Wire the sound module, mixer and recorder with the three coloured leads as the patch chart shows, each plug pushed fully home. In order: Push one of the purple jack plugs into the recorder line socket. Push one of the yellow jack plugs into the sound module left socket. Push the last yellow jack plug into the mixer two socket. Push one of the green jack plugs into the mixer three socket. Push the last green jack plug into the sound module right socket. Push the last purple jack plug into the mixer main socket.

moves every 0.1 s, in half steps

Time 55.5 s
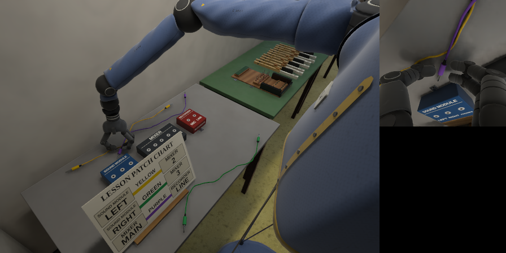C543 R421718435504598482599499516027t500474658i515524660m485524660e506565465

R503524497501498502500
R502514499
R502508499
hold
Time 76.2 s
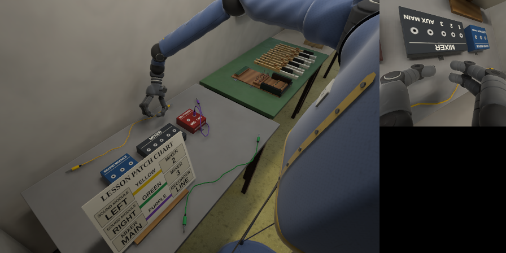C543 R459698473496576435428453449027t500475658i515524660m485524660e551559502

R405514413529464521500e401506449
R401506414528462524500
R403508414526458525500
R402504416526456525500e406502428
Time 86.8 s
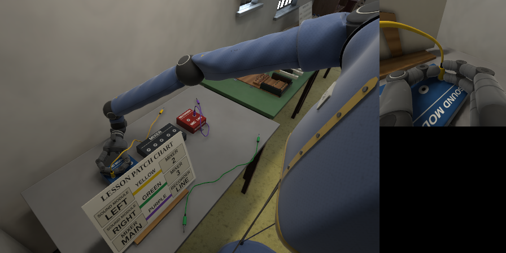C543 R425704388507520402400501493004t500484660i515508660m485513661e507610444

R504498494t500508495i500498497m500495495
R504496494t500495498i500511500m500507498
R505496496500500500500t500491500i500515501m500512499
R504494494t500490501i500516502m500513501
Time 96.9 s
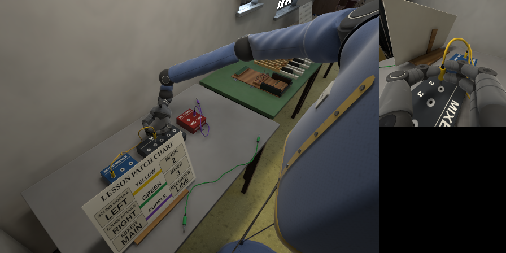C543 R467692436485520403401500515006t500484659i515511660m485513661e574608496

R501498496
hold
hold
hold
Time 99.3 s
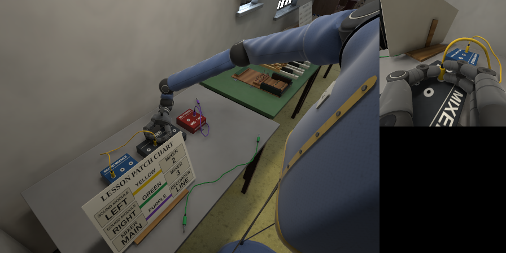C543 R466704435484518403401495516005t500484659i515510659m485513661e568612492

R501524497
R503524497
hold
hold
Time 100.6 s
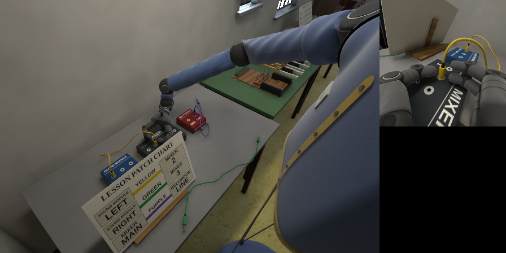C543 R467704436484518403401495516029t500474659i515525660m485524660e569612492

R544468539513500495500i500499500
R571464543521500494500t500501500
R598466535529500492500e619464546
R615470524537500491500e638470541
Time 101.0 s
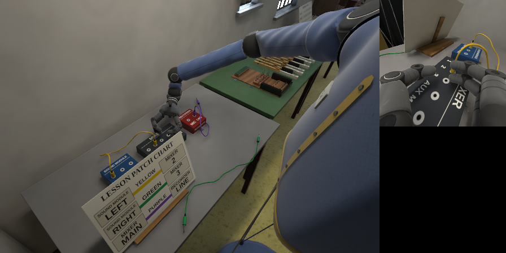C543 R481698445484533407401497516028t500474659i515525660m485524660e588604501

R622474513542498491500
R623474505542498491500
R623476498540498494500
R622478496539496497500
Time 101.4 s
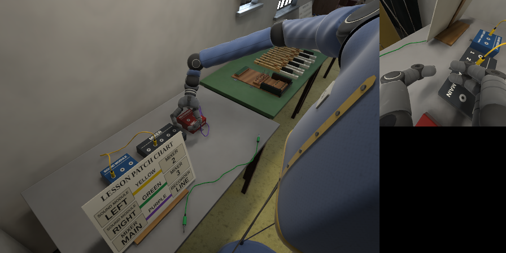C543 R506694447487560421401498514027t500475659i515525660m485524660e618592509

R626480495539496497500
R624486496539498497500
R625498500538500495500
R625506504535502492500
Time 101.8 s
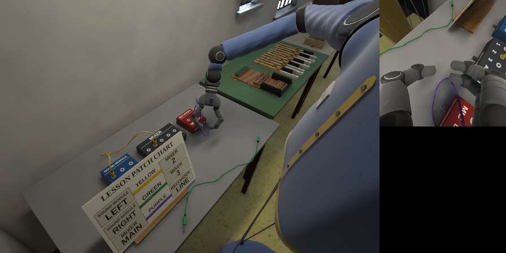C543 R533692448490581442401496513027t500475659i515525660m485524660e640576511

R622518509535506490500
R617526513536510487500
R618526515535512485500
R620524514537512485500
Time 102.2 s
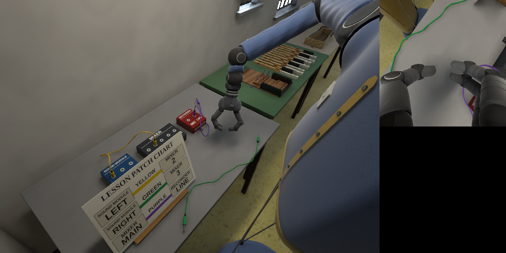C543 R559698451494593464402501519027t500475659i515525660m485524660e654564509

R623518511540512486500
R621510505539512490500
R620508502541512490500
R619510500541512490500
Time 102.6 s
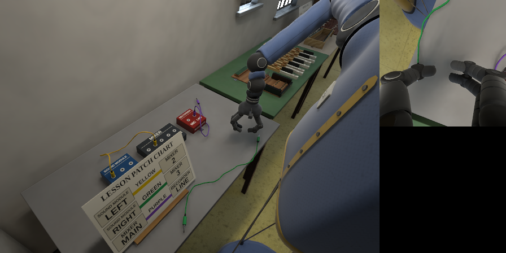C543 R585701454500600493404502528027t500475659i515525660m485524660e663555507

R604518501537510491500
R585528499531508493500
R554536497521506494500
R526536497
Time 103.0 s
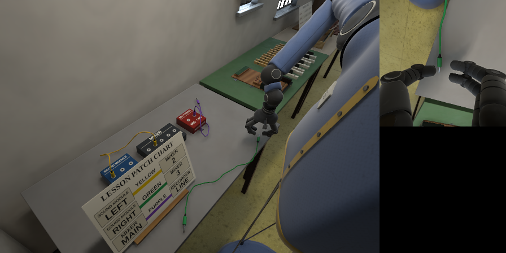C543 R603707455505599515406500535027t500475659i515525660m485524660e664557506

R510524498504500499500
hold
hold
R501496496
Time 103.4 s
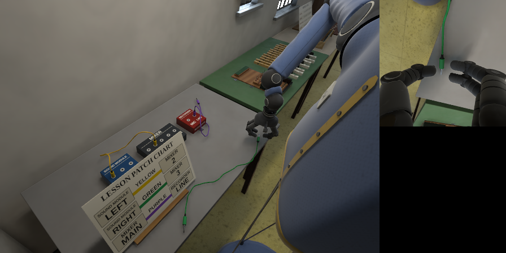C543 R605710455506599516406500535027t500475659i515525660m485524660e663559506

R501498496
R501508497
R501520497
R503532497500498500500
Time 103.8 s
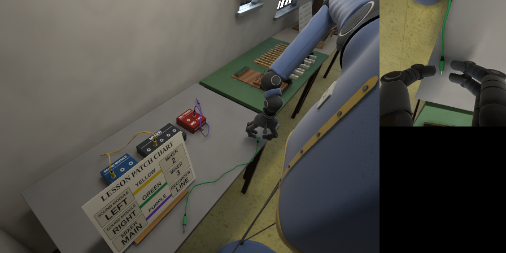C543 R605713455506599516406500534027t500475659i515525660m485524660e663560506

R503542497
R503540497
R501532496502500499500
R501522496
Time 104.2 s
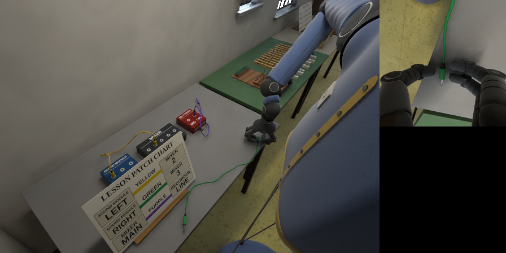C543 R605721455506598517406500534027t500475659i515524660m485524660e661566506

R501514496e491504503
Re495496504
hold
Ri500501503
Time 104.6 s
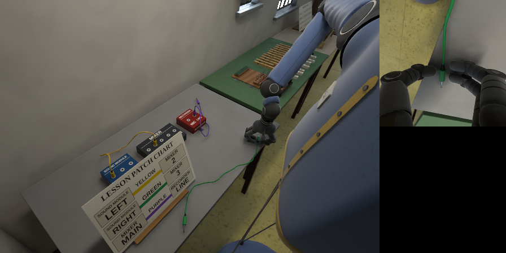C543 R605722455505598516406500534026t500475658i515523658m485524660e660566507

Rt500499500i500502504
Rt500503500i500499503m500496500
R501500497t500504501i500498503m500495500
R503494497t500504500i500497502m500495500
Rt500504500i500497502m500495500
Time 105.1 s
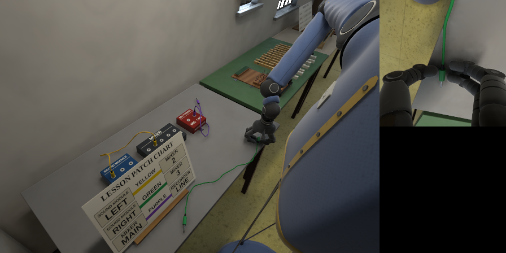C543 R605722455506599516406500534020t500478659i515522659m485520660e660566507

Rt500503500i500496501m500495500
R499498498t500503500i500496501m500495500
Rt500503500i500496501m500495500
Rt500503500i500496501m500495500
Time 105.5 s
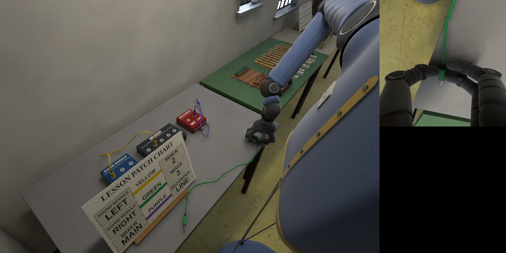C543 R605721455506598517406500534011t500482659i515517660m485514660e660566507

Rt500504500i500495501m500498500
Rt500499500m500501500
Ri500495500
Rt500501499i500499500m500498499
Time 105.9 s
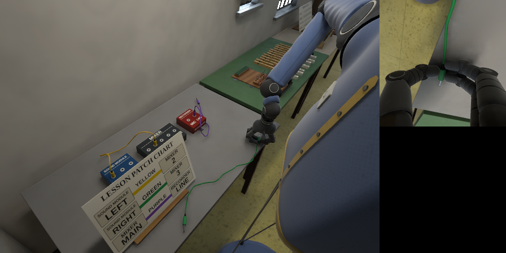C543 R605721455506598517406500534009t500482659i515512660m485514661e660566507

Rt500504498i500499499m500497498
Rt500505498i500499499m500495498
Rm500496498
Rm500497499
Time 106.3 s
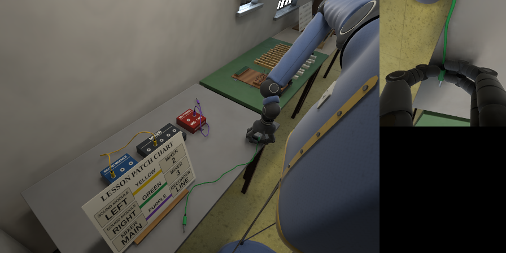C543 R605722455506598517406500534006t500484658i515512659m485513660e660566507

hold
Rt500504498i500498499m500496498
R500498500
hold
R499498498
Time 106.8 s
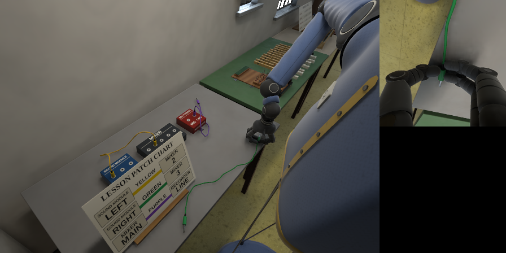C543 R605722455506598517406500534006t500484658i515512659m485513660e660566507

hold
hold
R498478501498500501500t500505498i500497499m500495498
R494456506494500502500t500506497
R487430517491502503500i500496498m500494497
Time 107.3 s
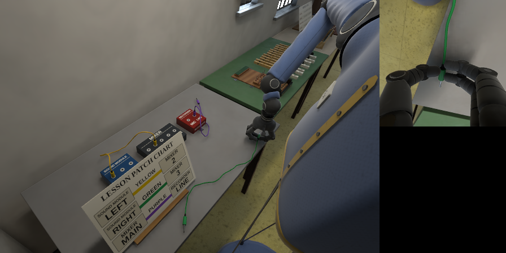C543 R604716456505599514406500534006t500484658i515512660m485513660e662562507

R480412526486506507500t500507497i500495498m500493497
R472396540481508511500t500507496i500495497
R468388546475508513500t500508496i500494497m500492496
R465388551473508514500
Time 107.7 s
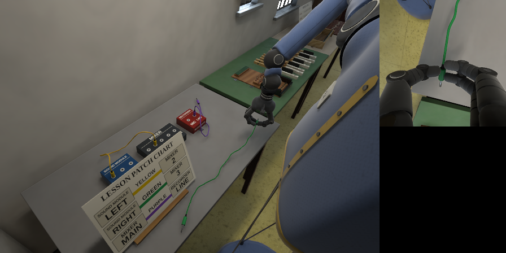C543 R598694465498600499408498539006t500484659i515512660m485513661e672539503

R463388551473508514500
R462386554474508516500
R462390554474508518500e553422453
R462390554473508518500e550436455
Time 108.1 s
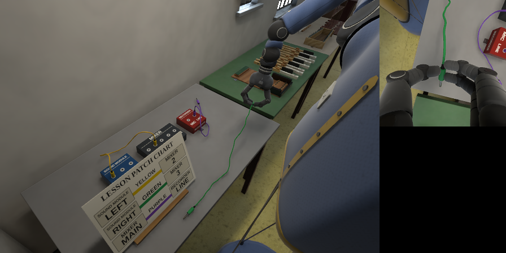C543 R589671476486597482411496545006t500484659i515512660m485513661e683518494

R462390554473508520500e546448458
R462388554475508520500
R460386553477508519500
R461390550479508518500
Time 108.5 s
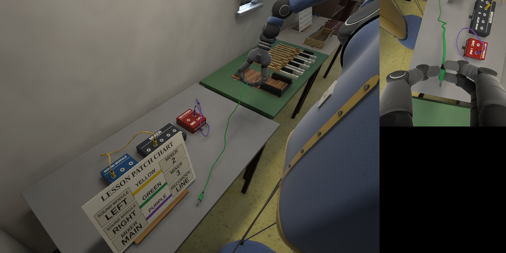C543 R581648487472590467415492552006t500484659i515512660m485513661e692509487

R461388552480508520500
R463390550481506519500
R464386547481506519500
R463386545483506519500
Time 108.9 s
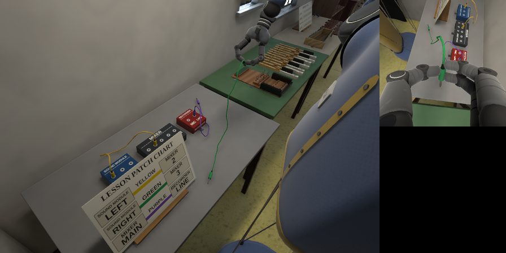C543 R573624498459581457419488557006t500484659i515512660m485513661e696505482

R461386546484506521500
R463388545486504520500e510520498
R467392544487504517500e507520502
R471408538489504517500
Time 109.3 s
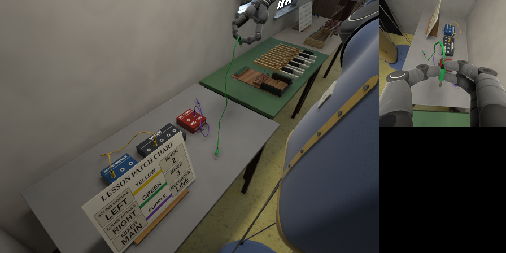C543 R565601508448570452422484561006t500484659i515512660m485513661e699507480

R477428530490504514500
R481464513493502509500
R483500495494498506500
R477536477492494503500
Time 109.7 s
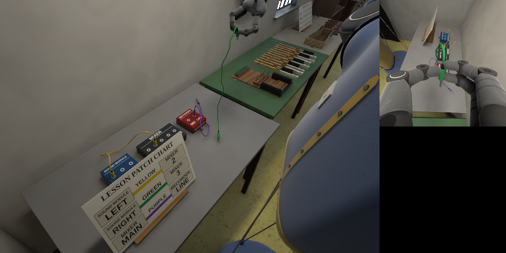C543 R561597510444565448423482562006t500484659i515512660m485513661e699510481

R467562461492490503500
R447578447491484503500
R432580440487480505500
R422580437487480505500t500507496i500496498m500493497
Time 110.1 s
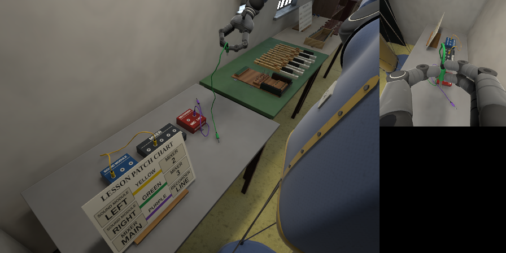C543 R549613499449558436417485553006t500484659i515512660m485513661e689520492

R420578437487480505500t500506497
R419574436487482505500
R419574436487482505500
R421570439486484503500t500507496i500495498
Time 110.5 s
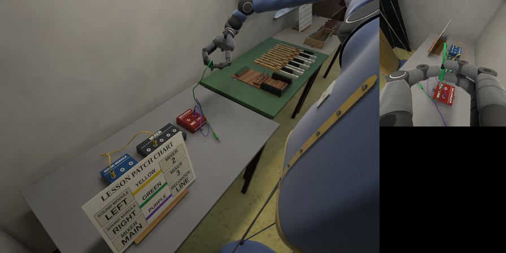C543 R532630486457550424410487542006t500484659i515512660m485513661e670539504

R420572437486484503500
R416574437486484503500
R416574437485486501500i500495497m500492496
R416576437487486498500i500496498m500493497
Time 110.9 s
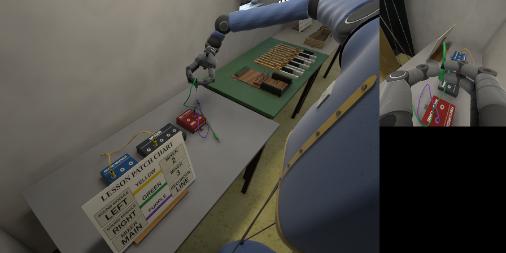C543 R514646473466540415406491533006t500484659i515511660m485513661e648563511

R419574440487488500500e381596511
R420574437487488500500i500495497
R420576437487488498500t500508496i500494497m500492496
R421580439489490498500t500509495m500491496
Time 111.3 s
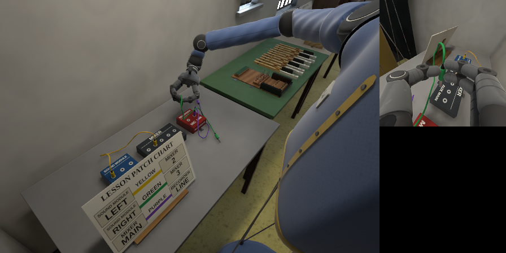C543 R496663460475530408403495524006t500484659i515511660m485513661e623583511

R421580441489490498500m500492496
R424580442489490498500m500491496
R427584444488490496500
R437580450492492496500
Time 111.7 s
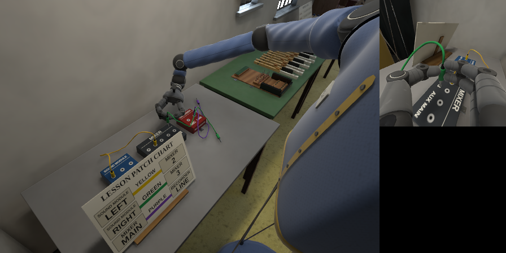C543 R480681448483522404401499517005t500484659i515511660m485513661e594598505

R451570458495496498500e392534467
R469556473497498499500e420520473
R484540485
R495520493500500500500
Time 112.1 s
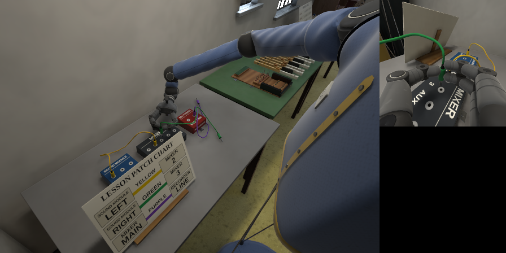C543 R474692444485519403401500515005t500484659i515511660m485513661e578604499

Rt500508496m500492496
Rt500507496i500496497m500493496
hold
R501496496502500499500
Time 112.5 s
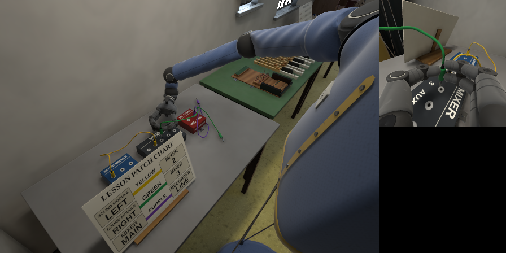C543 R474692444485519403401500515006t500484659i515512660m485513661e577605499

Ri500495498
hold
hold
hold
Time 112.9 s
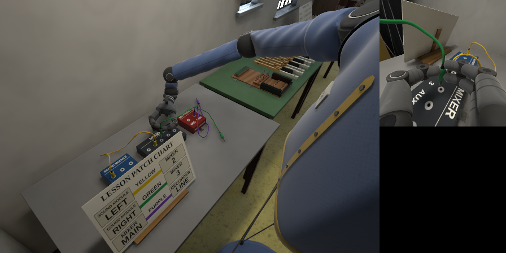C543 R474692444485520403401500515006t500484659i515511660m485513661e577604499

hold
hold
hold
hold
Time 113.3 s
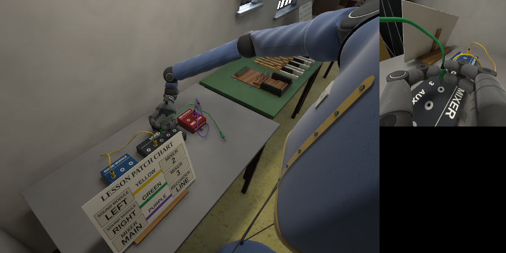C543 R474692444485520403401500515006t500484659i515511660m485513661e577604499

hold
hold
hold
R502502495499500504500t500508496i500494497m500492496
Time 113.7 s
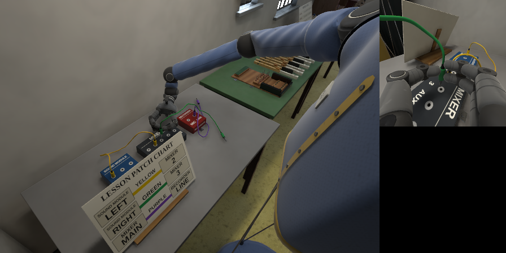C543 R474692444485520403401500515006t500484659i515511660m485513661e577604499

R502508495500500506500t500513493i500491495m500488494
R502516493500500506500t500515491i500489494m500487493
R500520494
R501524496501500502500m500486492
